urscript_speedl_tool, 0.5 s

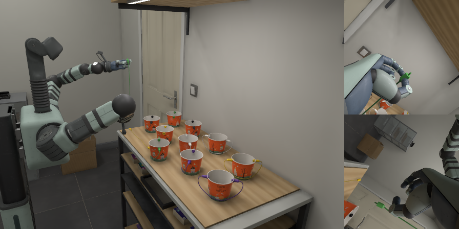R -275 483 1366, 33 35 87, -93 0 36, 14, tips 14 21 90, 14 58 92, 6 37 62, -9 34 55. L -239 177 1440, 74 -18 -65, -66 1 -75, 2, tips 15 -28 90, 17 -47 92, 5 -38 52, -9 -37 46. Base. Camera 677, 1 32 95, 100 -2 0

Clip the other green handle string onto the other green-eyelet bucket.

speedl(in_tool([-0.017, -0.004, 0.068, 0.01, -0.01, -0.01]), a=5) # right
rq_move(212) # right
set_thumb([0.000, 0.000, 0.000]) # right
set_index([0.000, 0.000, 0.000]) # right
set_middle([0.000, 0.000, 0.000]) # right
set_ring([0.000, 0.000, 0.000]) # right
speedl(in_tool([0.000, 0.000, 0.000, 0.00, 0.00, 0.00]), a=5) # left
rq_move(253) # left
set_thumb([0.004, -0.001, 0.001]) # left
set_index([0.000, 0.000, 0.000]) # left
set_middle([0.000, 0.000, 0.000]) # left
set_ring([0.000, 0.000, 0.000]) # left
set_base([0.000, 0.000, 0.000])
